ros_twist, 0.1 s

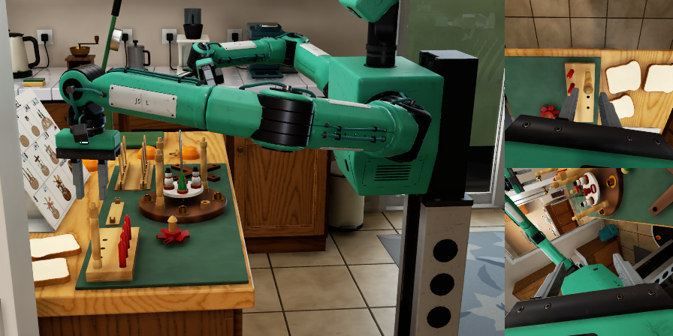R 454 -253 238, -16 90 -41, -15 -44 -89, 80. L 716 378 189, 0 -1 -100, 98 -17 1, 34. Base. Camera 529 1628 632, -9 -95 -30, -100 10 1

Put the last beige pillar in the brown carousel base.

right_twist: {linear: {x: 0.000, y: 0.000, z: 0.000}, angular: {x: 0.00, y: 0.00, z: 0.00}}
right_gripper: {position: 0.080}
left_twist: {linear: {x: 0.004, y: -0.003, z: -0.105}, angular: {x: 0.00, y: 0.05, z: 0.00}}
left_gripper: {position: 0.034}
cmd_vel: {linear: {x: 0.000, y: 0.000}, angular: {z: 0.00}}
